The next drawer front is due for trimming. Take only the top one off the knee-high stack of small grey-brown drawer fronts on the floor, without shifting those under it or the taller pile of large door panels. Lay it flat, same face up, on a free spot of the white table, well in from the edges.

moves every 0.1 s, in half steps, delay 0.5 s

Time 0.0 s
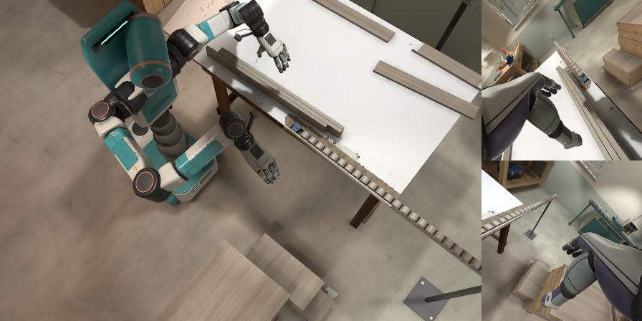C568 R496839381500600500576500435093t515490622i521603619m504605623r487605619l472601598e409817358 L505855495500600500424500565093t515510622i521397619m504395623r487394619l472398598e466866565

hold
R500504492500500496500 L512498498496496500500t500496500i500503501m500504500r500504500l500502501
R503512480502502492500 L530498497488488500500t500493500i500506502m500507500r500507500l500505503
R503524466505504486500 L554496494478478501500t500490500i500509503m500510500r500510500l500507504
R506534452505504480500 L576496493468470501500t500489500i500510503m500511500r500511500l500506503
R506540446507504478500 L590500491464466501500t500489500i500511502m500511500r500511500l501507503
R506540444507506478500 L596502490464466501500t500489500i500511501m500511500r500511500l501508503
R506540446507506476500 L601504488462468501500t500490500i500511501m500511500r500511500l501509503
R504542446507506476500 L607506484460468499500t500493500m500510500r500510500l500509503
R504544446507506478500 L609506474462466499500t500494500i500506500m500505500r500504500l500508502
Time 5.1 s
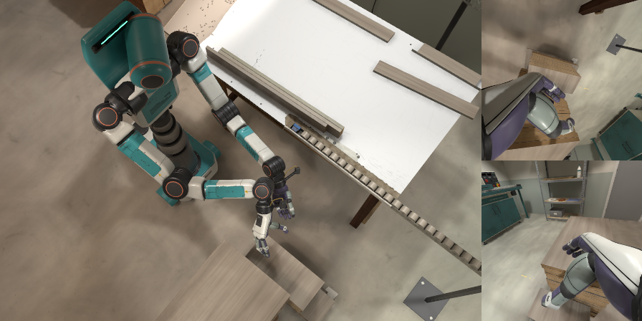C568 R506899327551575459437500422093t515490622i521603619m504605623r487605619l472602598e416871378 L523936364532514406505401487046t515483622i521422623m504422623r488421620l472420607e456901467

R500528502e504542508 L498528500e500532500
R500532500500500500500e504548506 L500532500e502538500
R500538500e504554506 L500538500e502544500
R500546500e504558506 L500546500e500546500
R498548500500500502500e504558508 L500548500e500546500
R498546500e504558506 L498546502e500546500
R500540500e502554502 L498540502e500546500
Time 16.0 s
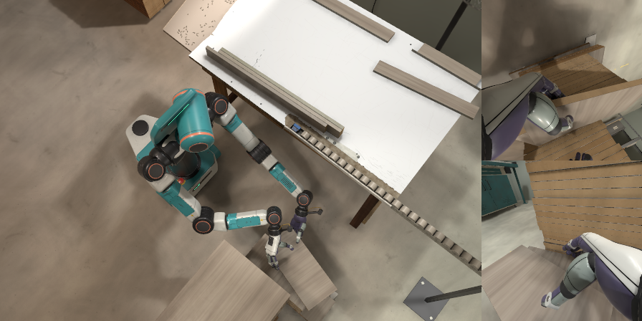C568 R515999331551575459438500422093t515490622i521603619m504605623r487606619l472602598e425971367 L533999352472497404501400503032t515477622i521430623m504429623r488429620l472427608e489978453

R473462527e494534546 Li500498500m500505500r500506500l501504500
R481478517e496532548 Lt500498500i500501500m500501500r500502499l501503500
Re499514524 Lt502479493i500514497m500505498r500505498
L496496504498498500500t505464482i499523493m500509495r501508497l500502500
R498498500 L486498509498496500500t507459475i499527490m500513494l500502500
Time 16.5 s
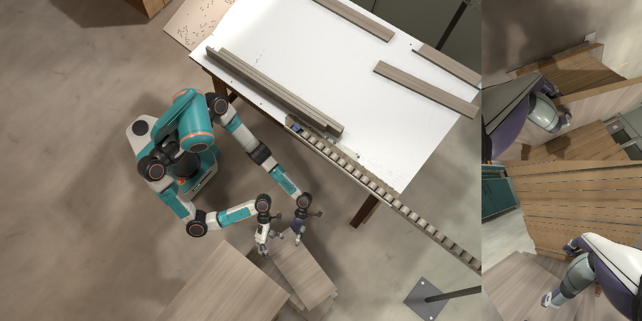C568 R503989341551575459438500422093t515490622i521603619m504605623r487606619l472602598e417975365 L532999350472497404501400503021t515471622i521436623m504435623r488436620l472435608e489977451

L473496519500492500500t506462476l501503499
L459496529500490502500t506461476i499527489m501514494r501508497l501504499
L453496534500490502500e467540575
R500498500 L451496534500490502500l501501500e479530579
L449496534500490502500e473526569
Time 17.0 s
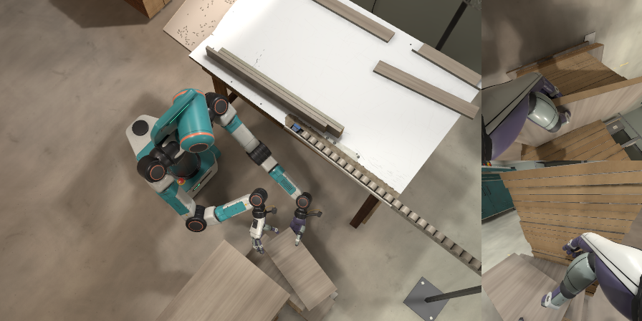C568 R499984345551576459438500422093t515490622i521603619m504605623r487606619l472602598e416980372 L532999350473496404501400504013t515466620i521439623m504438623r487438620l472439608e488978452

L449494532498490502500e462524559
L457494528498490502500l500503500
L467496523500492502500
L480496513t503478490i499514496m500507497r500504499l500502500
L492496506t500499500i500499500m500499500r500499500l501500500
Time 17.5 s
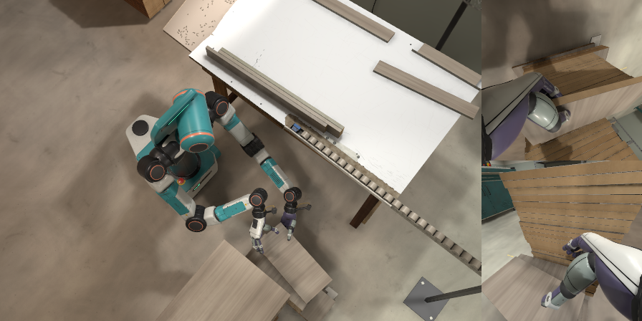C568 R499984345551576459437500422093t515490622i521603619m504605623r487606619l472602598e416980372 L522999357482497402500400503012t515465620i521439622m504438622r488439620l473439608e480988469

Lt500501500l500499500
Ll501500500
Lt500501500i500501500m500500499r500500499l500498500
Li500501500r500500499l500498500
Lt500505500i500497500m500496500r500496500l500496500
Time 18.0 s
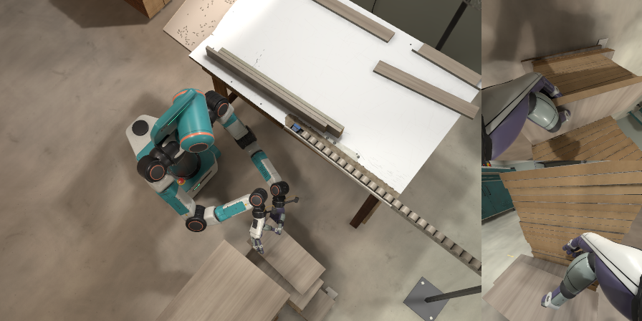C568 R499984345551575459437500422093t515490622i521603619m504605623r487606619l472602598e416980372 L511999364490497401501400503012t515466621i521439623m504438623r488438620l472439608e471993480

Lt500509501i500492500m500492500r500493500l499489499
Lt500511501i499488499m500487500r500488499l500487499
L498500500t500509501i499489499m500491500r500491499l500491499
Li499496500m500497500r500496500
hold
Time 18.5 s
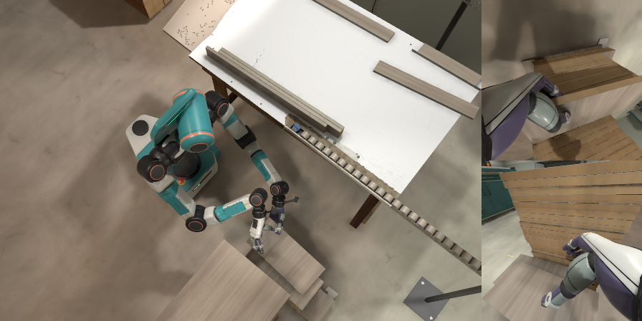C568 R499984345551576459437500422093t515490622i521603619m504605623r487606619l472602598e416980372 L511999364489497401501400503018t515467621i522435623m504435623r488435620l473435608e471993480

Lm500502500
Li500501500
hold
hold
hold
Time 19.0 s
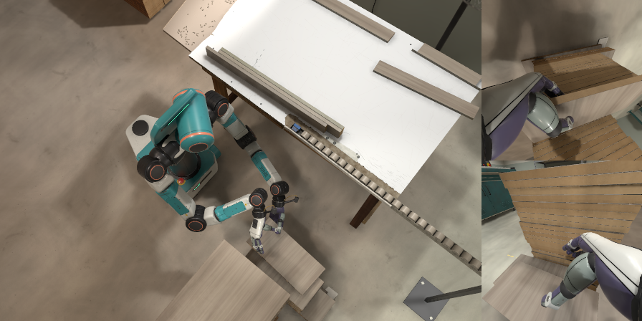C568 R499984345551575459437500422093t515490622i521603619m504605623r487606619l472602598e416980372 L511999364489497401501400503041t515479622i521423623m504424623r488424619l473423607e471993480

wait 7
L506498494498502500500t500499500i500501500r500501500
L515498485498504500500t500498500m500502500r500502500l500501500
L521500477498508500500t500496499i500502500m500501500
L525502471498510500500t501488497i500506499m500503499r500502500l500502501
L529500467498512500500t500499500i500502500m500502500e544476460
L529500467498512500500t500492499i500504500m500503500r500502500l500503501e551470462
L531500471498512500500t499504502i500498501m500500501
L529500469498512500500t499501501i501501500m500502500r500503500l500503500
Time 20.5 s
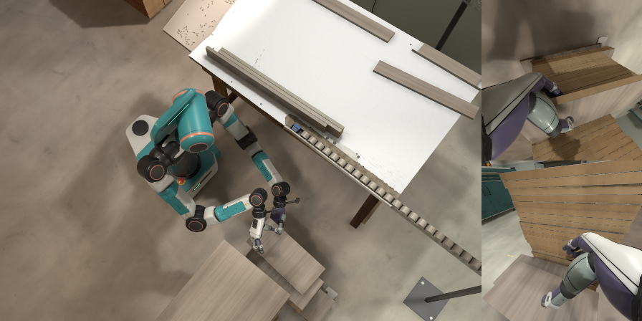C568 R499984345551575459437500422093t515490622i521603619m504605623r487606619l472602598e416980372 L513999362488496401501400504039t515479622i521425623m504425623r488425620l473423607e473992478

L529500467498512500500t500497500i500503500m500502500r500502500
L529500469498510500500t500501500i500503500m500502500r500502500l500499500
L523498475498508498500t500498500i500502500l499500500
L515498483500506498500t500502500m500501500
L508498492
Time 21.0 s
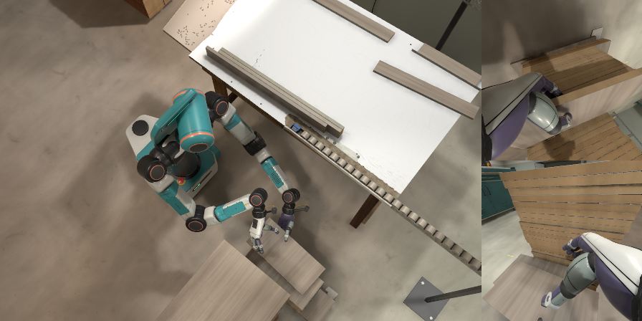C568 R499984345551576459437500422093t515490622i521603619m504605623r487606619l472602598e416980372 L520999354477493403502400507028t515472621i520429623m504429623r488428620l473427608e484986466

L502498498i500499500l500501500
L500500500500500500500
Lt500499500i500502500m500502500r500502500l500502500
L500498500t500496500i500505500m500505500r500505500l500505500
Li500505500r500505500l500505500
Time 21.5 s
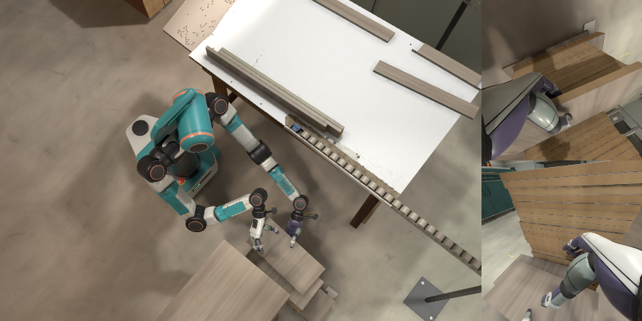C568 R499984345551575459437500422093t515490622i521603619m504605623r487606619l472602598e416980372 L526999347468491406502400509026t515473622i521432623m504430623r488430620l472428608e490976451

Lt500496500i500506499m500505500r500505500l500505500
Lt500497500i500506499m500505500r500505500l500505500
Lt500497501i500501500m500505500r500505500l500505500
Lt500497500i500499500m500500499r500506500l500505500
Lt499500500i499500500m500502499r500501500l500504500
